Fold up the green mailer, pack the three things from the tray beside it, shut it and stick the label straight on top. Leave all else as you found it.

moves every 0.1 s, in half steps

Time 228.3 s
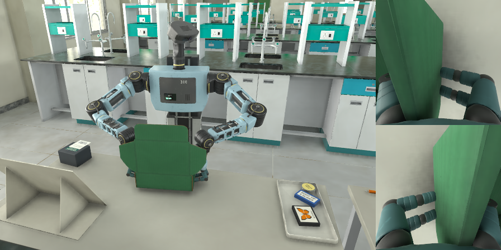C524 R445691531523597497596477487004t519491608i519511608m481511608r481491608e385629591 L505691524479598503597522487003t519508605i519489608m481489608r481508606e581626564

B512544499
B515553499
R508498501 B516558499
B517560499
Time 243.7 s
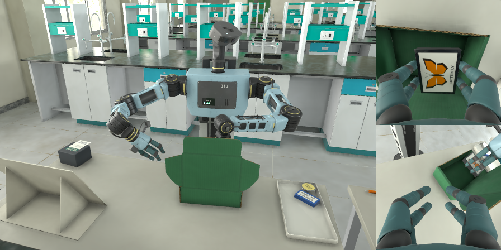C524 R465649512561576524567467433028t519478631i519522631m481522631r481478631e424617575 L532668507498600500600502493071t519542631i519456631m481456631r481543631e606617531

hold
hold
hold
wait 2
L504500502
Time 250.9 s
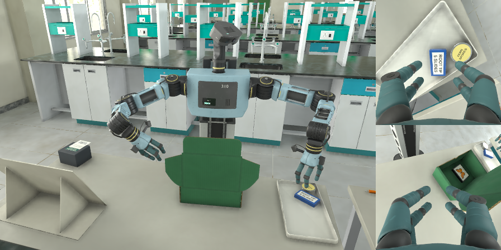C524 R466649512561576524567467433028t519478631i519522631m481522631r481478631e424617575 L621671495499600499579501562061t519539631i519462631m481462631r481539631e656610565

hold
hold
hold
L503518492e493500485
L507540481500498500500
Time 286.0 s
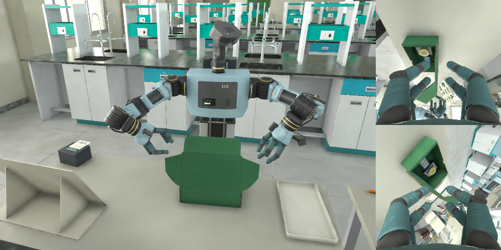C524 R476630495574564519540435564031t518477631i519523631m481523631r481477631e439615559 L569632479451587508485500401030t518523631i519477631m481477631r481523631e632607539

R494500500461478516500
R494500500461478516500
R494500500461476516500
R494500500461476516500
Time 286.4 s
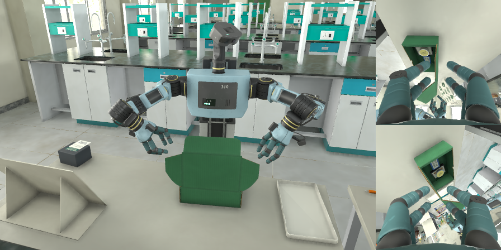C524 R475631495565575513535455582031t518477631i519523631m481523631r481477631e437613561 L569631479451587508485500401030t518523631i519477631m481477631r481523631e632607539

R494500500461476516500
R494500500461476516500
R494500500462476517500
R494500500462478517500e482494516
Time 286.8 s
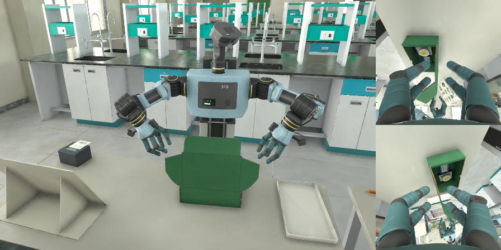C524 R474631494556583503526479594031t518477631i519523631m481523631r481477631e434614563 L569631479451587508485500401030t518523631i519477631m481477631r481523631e632607539

R494500500461478516500
R496500501462478514500
R497500503474484510500
R498500501
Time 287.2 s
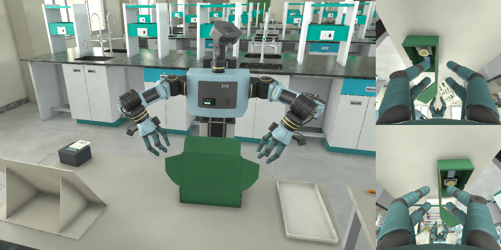C524 R473631494550586493516499599031t518477631i519523631m481523631r481477631e431613566 L569631479451587508485500401030t518523631i519477631m481477631r481523631e632606539

hold
hold
hold
hold
R517528504496500501500t500504500i500494500m500496500r500505500 L485528507496500501500t500494500i500505500m500504500r500495500
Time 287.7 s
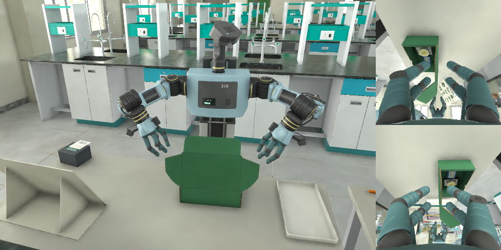C524 R473632493550587493515500599031t518477631i519523631m481523631r481477631e430613567 L569632479451587508485500401030t518523631i519477631m481477631r481523631e632606539

R535558504491500502500 L471558512493500501500
R544574502t500504500m500496500r500505500 L461576513493500501500t500494500m500504500
R541570499t500504500i500494500m500496500r500505500 L461570510t500494500i500505500m500504500r500495500
R530552498t500504500i500494500m500496500r500505500 L470552508t500494500i500505500m500504500r500495500
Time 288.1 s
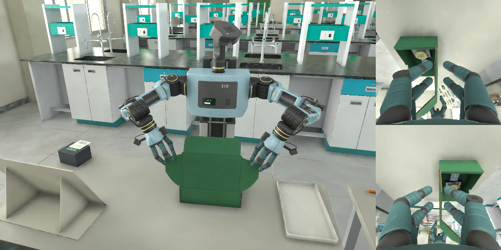C524 R480643493549587490515503599019t518482631i519516631m481518631r481483631e430619568 L562643480450587505485497401017t518515631i519483631m481482631r481517631e632611540

R520536499t500504500m500496500r500505500 L480536504t500494500m500504500r500495500
R511518501t500504500i500494500m500496500r500505500 L490518504t500494500i500505500m500504500r500495500
Rt500504501i500494500m500496501r500505500 Lt500494500i500505500m500504500r500495500
Rt500504501i500494500m500496501r500505500 Lt500494500i500505500m500504500r500495500
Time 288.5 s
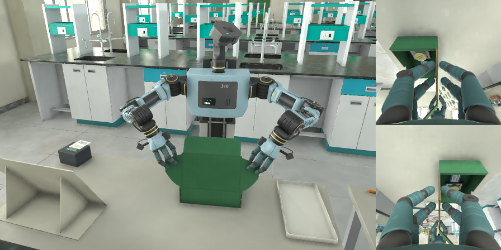C524 R482647493549587490515503599008t518487631i519510631m481514631r481488631e431621568 L561647481450587505485497401004t518508631i519488631m481486631r481512631e632613539

Rt500504500i500494500m500496500r500505500 L500498503i500505500m500504500r500495500
Rt500506500i500494500m500494500r500505500 Li500505500m500504500r500495500
Rt500506500i500499500m500494500r500505500 Lt500499499i500500499m500504500r500495500
Rt500505500m500494500r500501500 Lt500497499i500502499m500501500r500499500
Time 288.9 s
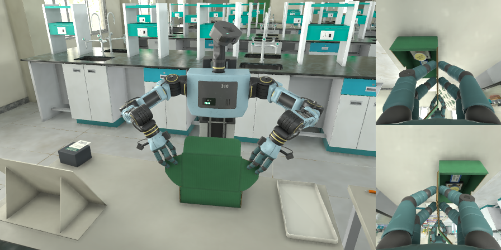C524 R482647492549587490515503599000t518492632i519508632m481509632r481492632e431621568 L561647481450587505485497401001t518506632i519489631m481490631r481507631e632613539

Rt500502499i500495498m500498499r500503499 Lt500487494i500517492m500515493r500485492
Rt500511494i500478489m500483491r500518491 Lt500478487i500532480m500529481r500472480
Rt500521487i500464476m500469479r500532479 Lt500472481i500540469m500537471r500464470
Rt500527481i500458465m500462469r500539468 L500498503m500536472r500465471
Rt500526482i500459466m500463470 Lt500474482m500535473r500466473
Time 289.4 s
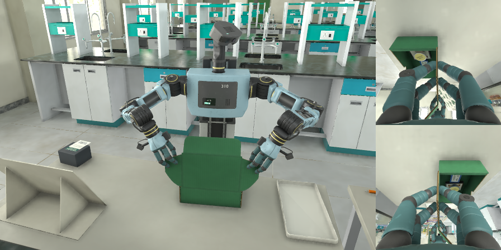C524 R482647492549587490515503599000t518494630i519506632m481506630r481494631e431621568 L560647481450587505485497401000t518503630i519491631m481492630r481504630e632613539

Ri500460466
Ri500460467m500464471
Rt500525483 L500498503
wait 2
R501498510497514500500 L501498510498484501500
R502498517497530500500 L502498517497470503500
R505498524496542498500 L501498526497458503500
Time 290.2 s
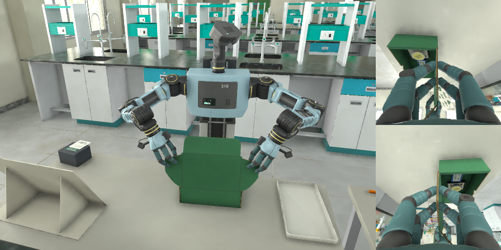C524 R482647493547587484525504597000t518493630i519506631m481506630r481494631e430622570 L560647482450586499495496400000t518504630i519491630m481492630r481504630e634614541

R507498526496546498500 L500498527497456503500
R508500525497546497500 L500500527498454504500e539492530
R510500523497546497500e476500534 L497500524498454504500e534494526
R511500522497546497500 L495500525498454504500e529492525
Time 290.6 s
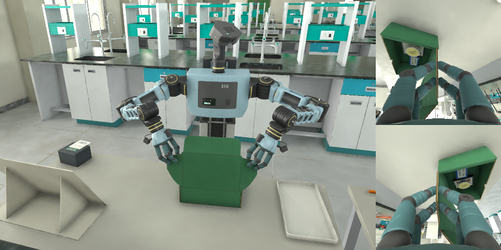C524 R483647497542586470550506586000t518493630i519505631m481507630r481494631e425623577 L560647485451586484522494403000t518504630i519492630m481492630r481504630e641613546

R514500522496546495500 L493500525498454504500e524496521
R514500522496546495500 L493500525498454504500e517498517
R516502521496546495500 L491500523497454505500
R516502518497546497500 L488500523498454507500
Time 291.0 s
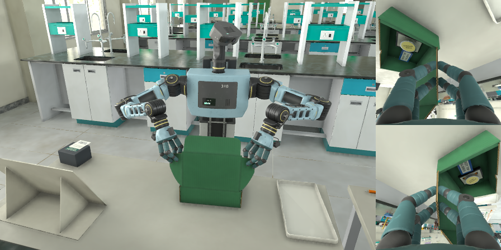C524 R485647500534584458572506569000t518493630i519505631m481506630r481494631e422623582 L559647489455584470548493412000t518504630i519492630m481492630r481504630e645612550

R517502517496546495500 L487502522498454507500
R519502515496546495500 L486502520497454505500
R519502515496546495500 L485502519498454504500
R520500514496546495500 L485500519498454504500
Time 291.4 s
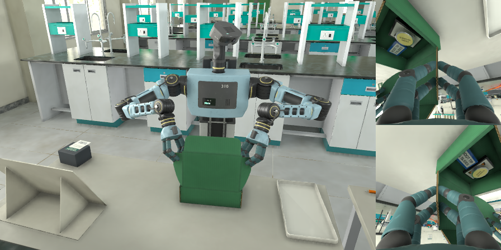C524 R487648502523583449588506547000t518493630i519505631m481506630r481494631e422624582 L558648492463583458570494428000t518504630i519491630m481492630r481504630e645613550

R522502513496546495500 L483502517498454507500
R523502512496546495500 L483502517497454505500
R522502510496546495500 L482500516497454505500
R523500509496546495500 L481500514497454505500
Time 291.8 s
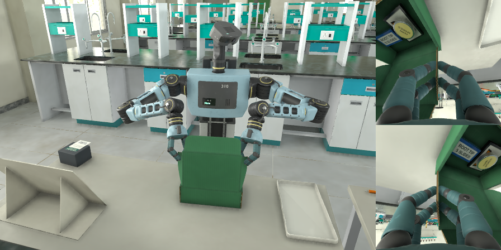C524 R490648504510581442598504522000t518493630i519505631m481506630r481494631e425626579 L555648494474581448586496450000t518504630i519491630m481492630r481504630e642615548

R522500507496546495500 L479500513498454507500
R524502506496546495500 L479500513498454507500
R524502506496546495500 L479500513497454505500
R524502506496544495500 L479500510497454505500
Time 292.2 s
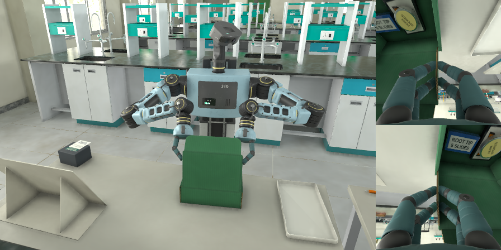C524 R493648505496580440600501495000t518493630i519505631m481506630r481494631e431629573 L553648496486580442597499475000t518503630i519491630m481492630r481505630e635617543

R522502504493542495500 L479502510495456507500
R519510513485534498500 L485508516485466507500
R515518524474522501500 L491516526474476507500
R512526535464512505500 L499524538464488507500e501524510
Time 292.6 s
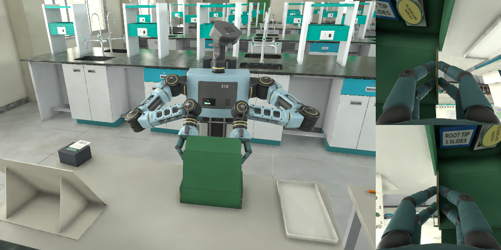C524 R496650507485574434597498476000t518493630i519505631m481506630r481494631e437633569 L551650498495574433600502495000t518503630i519491630m481492630r481505630e629620540

R509532540458504507500 L503530543458496507500e510526518
R507536542456500507500 L503534543454500505500e514530519
R506540540456500507500 L503538540454500505500
R506544537454500505500 L503540537454502505500
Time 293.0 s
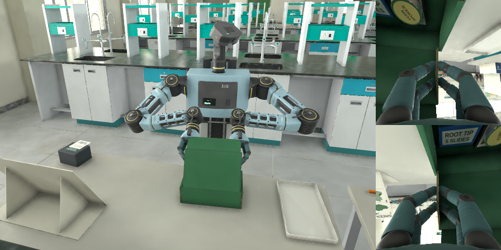C524 R497655513482554418597495475000t518493630i519505631m481506630r481494631e434637575 L552655504493554416600505495000t518503630i519491630m481492630r481505630e631625543

R505546536454500508500 L502542536454502505500
R506548532454498508500 L502546533453500504500
R504548529455496510500t501525484 L502546530453502504500
R498542523466488516500e488506526 L507538523461512494500
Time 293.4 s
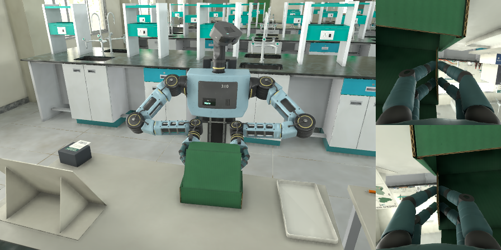C524 R498662517481529406597493478000t519493630i519505631m481506630r481494631e433642582 L552662509491530405599507493000t518503630i519491630m481492630r481505630e631633546

R492532518477482523500e479488521 L512526516471520485500
R492518512489484520500 L511514509483518483500
R495510507
R498506504500496506500 L500502503
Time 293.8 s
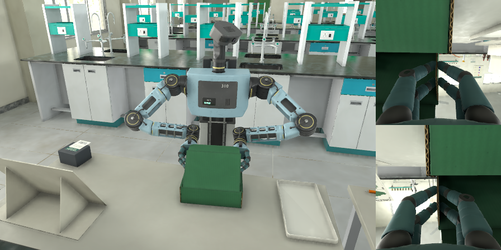C524 R497664519486521403599500486000t519493630i519505631m481506630r481494631e430640585 L554665511484521404599500484000t518503630i519491630m481492630r481505630e634632549

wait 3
Lt500486493i500522488m500520489r500481489
Lt500500499i500501500m500499500r500501500
Lt500502500i500498500m500498500r500502500
Lt500504500i500496500m500496500r500504500
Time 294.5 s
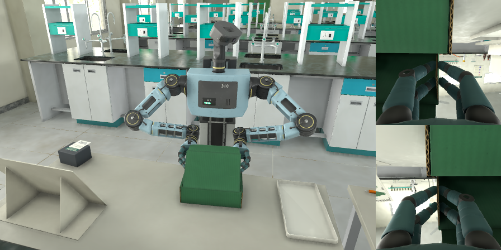C524 R497664519486521403599500486000t519493630i519505631m481506630r481494631e430640585 L554665511484521404599500484000t518506631i519490631m481491630r481507630e634632549

Lt500512500i500489500m500489500r500510500
Lt500527499i500476500m500477501r500525500
L500500500t500530498i500475500m500474501r500533499
Lt500522499i500483500m500482501r500522500
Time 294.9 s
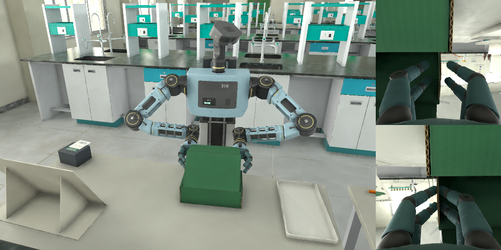C524 R497664519486521403599500486000t519493630i519505631m481506630r481494631e430640585 L553665510484521404599499484040t518528631i519472632m481474631r481526631e634632549

Lt500509500r500510500
Rt500525485i500460466r500538467 Lt500501501
Lt500498501
hold
L501496510
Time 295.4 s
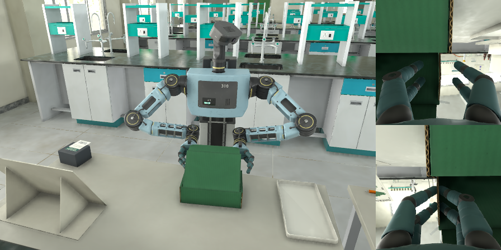C524 R497664519486521403599500486000t519493630i519505631m481506630r481494631e430640585 L554665510484521403599499484056t518536631i519464631m481465631r481536631e634632549

L501494523
L503490543
L506486564e495512504
L518486564500492500500
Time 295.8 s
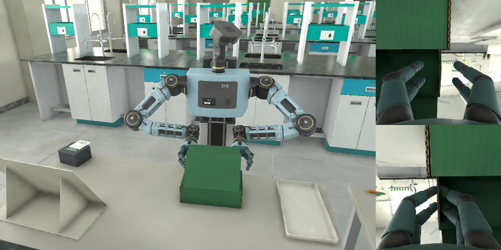C524 R497664519487521403599500486000t519493630i519505631m481506630r481494631e430640585 L554664516484521404599499484055t518536631i519464631m481465631r481536631e634634549

L538490541500480500500
L554494516500470500500e507524523
L565498504500464500500e512528532
L562504486497480497500e538508544
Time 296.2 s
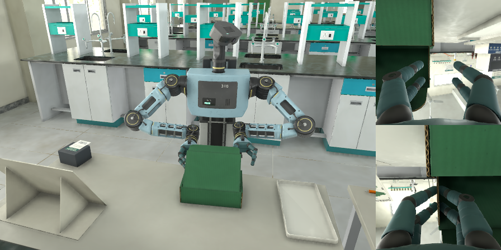C524 R497664519487521403599500486000t519493630i519505631m481506630r481494631e430640585 L562662521497522402600499497055t518536631i519464631m481465631r481536631e635637553

L551512461494512490500e573464550
L540518439494544484500e600416556
L533514431499560480500
L529506435509566477500
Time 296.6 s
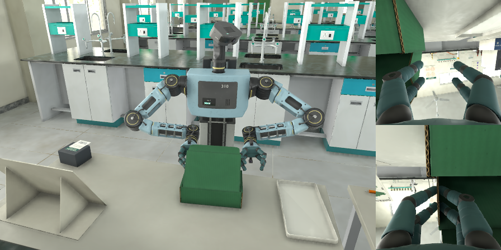C524 R497664519487521403599500486000t519493630i519505631m481506630r481494631e430641585 L569665512484519403598491482055t518536631i519464631m481464631r481536631e649627561

L521492445516566476500
L511480458523564475500
L503468473529562472500
L497458484530556471500
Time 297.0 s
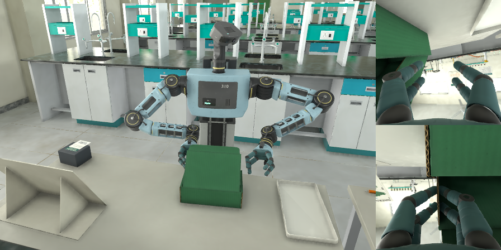C524 R497664519486521403599500486000t519493630i519505631m481506630r481494631e430641585 L571663504455535418583481447055t518536631i519464631m481464631r481536631e660611574

L490450495529550472500
L484446500526544475500
L480440507526540472500
L475436514529540467500
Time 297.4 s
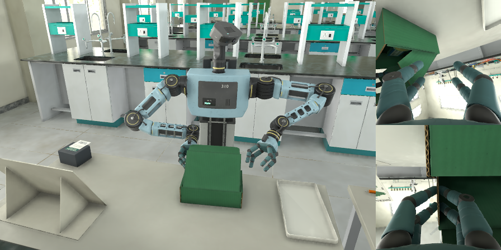C524 R497664519486521403599500486000t519493630i519505631m481506630r481494631e430641585 L570656503444555438563479425055t518536631i519464631m481464631r481536631e662605578

L466432522532542461500
L454432529537546457500
L438438533537546454500e443456385
L421450531537544452500
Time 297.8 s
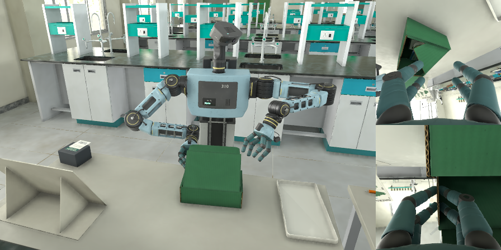C524 R497664519486521403599500486000t519493630i519505631m481506630r481494631e430641585 L563645507448577464538483409055t518536631i519464631m481464631r481536631e657601566

L409464529536542450500
L399476527533542450500
Rt500524486 L392490525532542448500
L388500526529540448500
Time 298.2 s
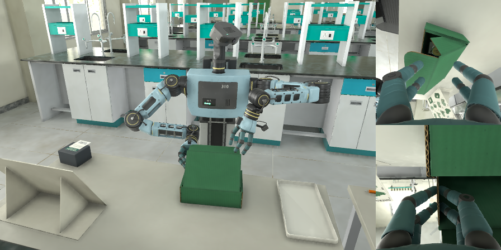C524 R497664519486521403599500486000t519493630i519505631m481506630r481494631e430641585 L548640512468594492510495401055t518536631i519464631m481464631r481536631e637592543

L382512526529540448500e306468412
L375518527528540449500e290480436
L398526526522534462500e323496461
L436536521513520478500
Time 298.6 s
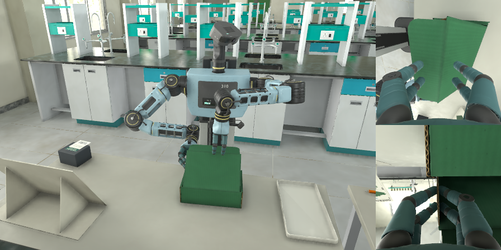C524 R497664519486521403599500486000t518493630i519505631m481506630r481494631e430641585 L528643517498599513488513401055t518536631i519464631m481464631r481536631e603588530

L476534513
hold
L504508502498500501500
hold
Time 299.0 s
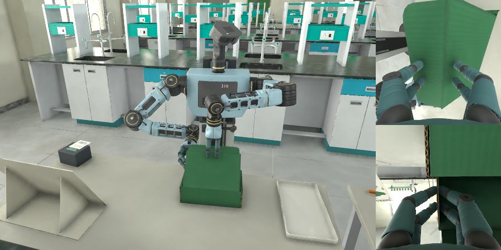C524 R497665519486521403599500486000t518493630i519505631m481506630r481494631e430640585 L525647518502599515485515402055t518536631i519464631m481464631r481536631e598589530

R500502500 L501500502
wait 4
L503500500
hold
hold
hold
